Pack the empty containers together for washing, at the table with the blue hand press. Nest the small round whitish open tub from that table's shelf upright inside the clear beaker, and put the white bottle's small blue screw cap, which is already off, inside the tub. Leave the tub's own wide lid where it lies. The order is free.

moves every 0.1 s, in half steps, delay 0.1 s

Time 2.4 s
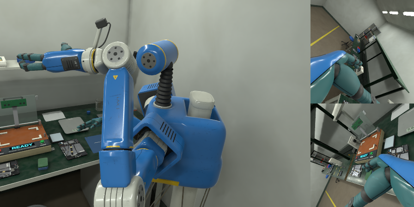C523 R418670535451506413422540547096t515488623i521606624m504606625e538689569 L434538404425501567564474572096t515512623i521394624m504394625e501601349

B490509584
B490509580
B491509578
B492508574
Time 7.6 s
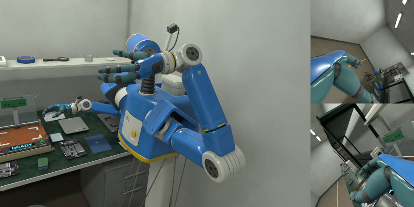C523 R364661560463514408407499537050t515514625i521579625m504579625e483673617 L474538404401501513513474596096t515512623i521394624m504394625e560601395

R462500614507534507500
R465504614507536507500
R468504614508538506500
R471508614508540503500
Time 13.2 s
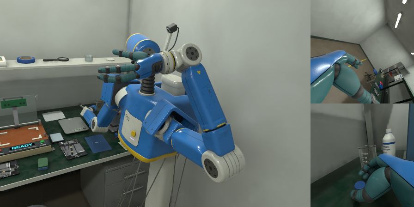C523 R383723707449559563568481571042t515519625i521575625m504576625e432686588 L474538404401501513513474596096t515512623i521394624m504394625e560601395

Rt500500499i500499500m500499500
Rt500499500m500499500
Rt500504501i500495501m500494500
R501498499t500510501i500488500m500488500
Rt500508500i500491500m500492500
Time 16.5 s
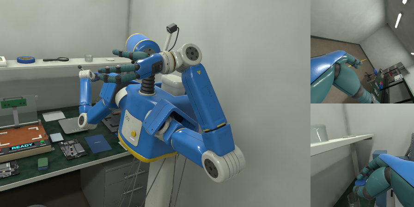C523 R398640685464562570580483557019t516529624i521560624m504567626e411674583 L474538404401501513513474596096t515512623i521394624m504394625e560601395

R507378504497512497500
R503378514497512497500
R497376523497512500500e465400562
R489382532499510501500e475398563
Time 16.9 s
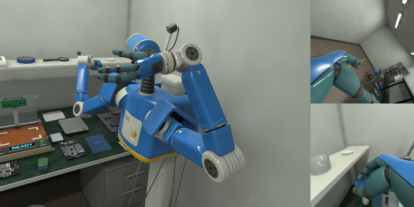C523 R399617686470564571584483551020t515529625i521560624m504567626e402657594 L474538404401501513513474596096t515512623i521394624m504394625e560601395

R484390544500510500500t500510497i500498499m501492497
R475414558499508499500t500511497
R462438570500506500500i500497499
R453472578
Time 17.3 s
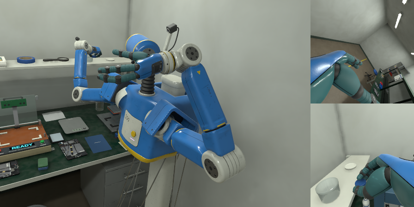C523 R395598695475565572587483546019t515529624i521560624m504567626e400638605 L474538404401501513513474596096t515512623i521394624m504394625e560601395

R449496582
R453512575
R459514564
R469512549
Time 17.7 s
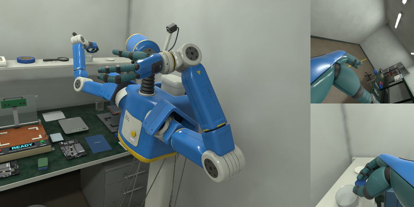C523 R385597710476565572588483545019t515529624i521559624m504567626e402627610 L473538404401501513513474596096t515512623i521394624m504394625e560601395

R480510534
R490504518
Rt499507498i500499500m500493497
hold
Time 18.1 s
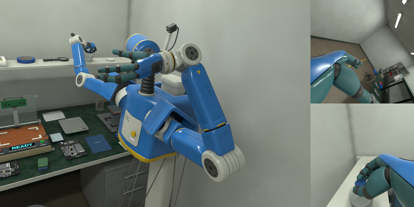C523 R381599716475564572588483545019t515529624i521559624m504567626e403624612 L473538404401501513513474596096t515512623i521394624m504394625e560601395

hold
hold
hold
R504496499
R506496497
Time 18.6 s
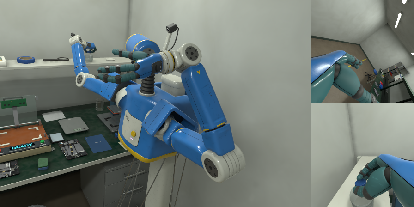C523 R381599716475564573588483545020t515529624i521559624m504567625e403624612 L473538404401501513513474596096t515512623i521394624m504394625e560601395

hold
hold
hold
R503508500
R501518499
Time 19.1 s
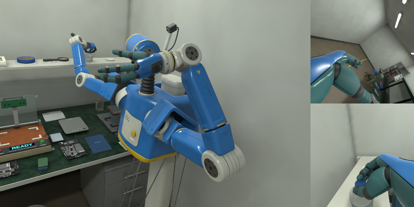C523 R382599716475564573588483545020t515529624i521559624m504567625e403625612 L473538404401501513513474596096t515512623i521394624m504394625e560601395

R501524499499500499500
R501518499t500506499m500495499
R503510500t500502500m500498500
R504502499t500499500i500501500m500501500
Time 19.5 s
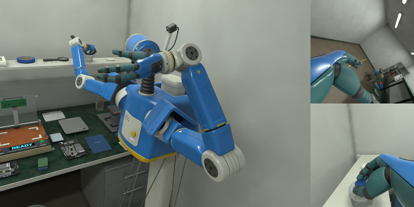C523 R381603715476565572587483545020t515528624i521559624m504567626e403628611 L473538404401501513513474596096t515512623i521394624m504394625e560601395

Rt500497500i500503500m500503500
Rt500495499i500506500m500505499
Rt500492500i500512501m500508500
Rt500494500m500506500
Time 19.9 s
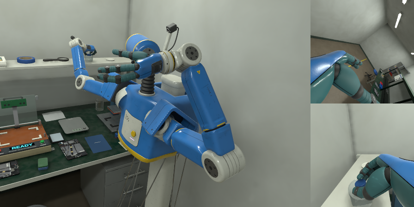C523 R381604715476565572588483545028t515524624i521563624m504571625e403628611 L474538404401501513513474596096t515512623i521394624m504394625e560601395

Ri500507501
Ri500503500m500503500
hold
Rt500492500i500506500m500508500
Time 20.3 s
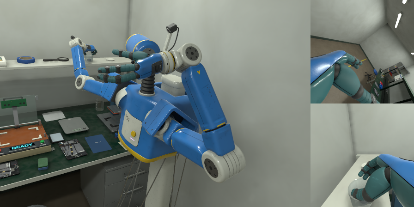C523 R381603715476565572588483545038t515521624i521572625m504575625e403628611 L474538404401501513513474596096t515512623i521394624m504394625e560601395

R503496500500502503500t500478499i500518500m501521499
R503494500499504504500t500470498i500521500m501528498
R503492500499504504500t500481499i500515500m500515499
R504490501499504504500t499495500m500502501
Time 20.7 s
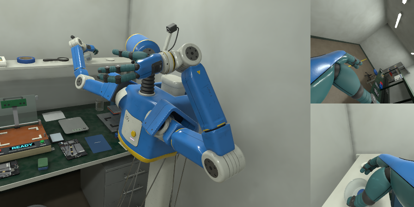C523 R381603715476565572589485544086t516496623i521593625m505600624e403627611 L473538404401501513513474596096t515512623i521394624m504394625e560601395

R504492501499504504500t500503501m499495501
R504492499499504504500
R504494499m500498500
R504494499500502503500t500501500
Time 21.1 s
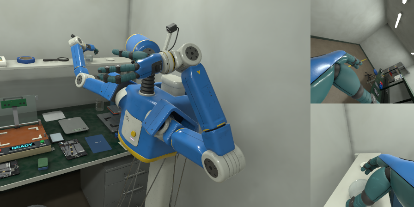C523 R381602715476565572590487542081t515498624i521594625m504595625e403625611 L474538404401501513513474596096t515512623i521394624m504394625e560601395

R503496500500502503500
R503496500500502503500
hold
R504496499499500501500
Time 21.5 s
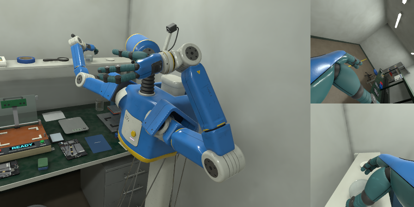C523 R381602716476564573591488541081t515499624i521594625m504594625e403624611 L473538404401501513513474596096t515512623i521394624m504394625e560601395

hold
hold
R503498500
hold
hold
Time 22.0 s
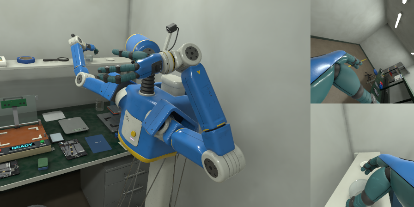C523 R381602715476565572591489541081t515499624i521594625m504594625e403624611 L473538404401501513513474596096t515512623i521394624m504394625e560601395

R504502499500502503500
R504508499500504506500
R504512499498506507500
R504512499498506507500
